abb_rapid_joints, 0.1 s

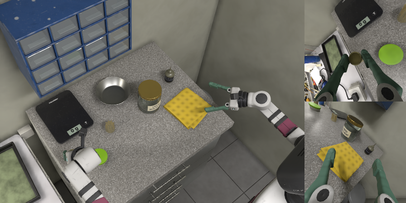R joints 7 31 82 -88 42 -84, 528 -237 103, 76 56 -33, 64 -73 24, 100. L joints 41 36 59 -147 67 -27, 642 349 108, 59 5 -80, -27 -93 -25, 33. Torso joints 825. Camera 104 470 1268, 40 -36 -84, -61 -79 5
T_ROB_R: MoveAbsJ [6.6,30.6,81.5,-87.7,42.0,-83.9], vmax, fine, tool0;
T_ROB_R: g_MoveTo 100.0;
T_ROB_L: MoveAbsJ [40.6,36.2,59.2,-147.1,66.9,-26.8], vmax, fine, tool0;
T_ROB_L: g_MoveTo 33.2;
Set_torso [825.2];

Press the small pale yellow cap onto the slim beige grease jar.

T_ROB_R: MoveAbsJ [6.7,30.6,81.4,-87.6,42.0,-83.9], vmax, fine, tool0;
T_ROB_L: MoveAbsJ [40.2,35.9,58.9,-147.2,66.1,-26.9], vmax, fine, tool0;
T_ROB_L: g_MoveTo 0.1;
